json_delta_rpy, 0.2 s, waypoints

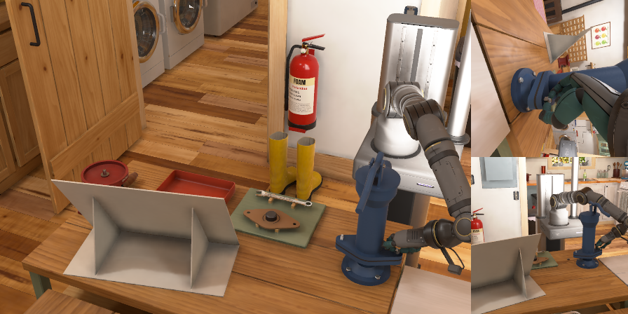R 502 92 77, -44 -30 -85, 29 -94 19, 3, tips 14 27 89, 15 50 90, 5 36 59. Base. Camera 1649 198 1035, -77 -36 -53, -41 91 -2

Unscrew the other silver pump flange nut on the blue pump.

{"arm": {"position": {"x": 1.5, "y": -1.3, "z": -1.0}, "rotation": {"roll": 3.6, "pitch": -2.7, "yaw": 14.9}, "grip": 0.00, "thumb": {"thumb_x": 0.9, "thumb_y": 5.8, "thumb_z": -1.8}, "index": {"index_x": 1.0, "index_y": -6.6, "index_z": -2.4}, "middle": {"middle_x": 0.0, "middle_y": 0.0, "middle_z": -1.5}}, "base": {"forward": 0.4, "left": -0.1, "turn_left": -0.1}}
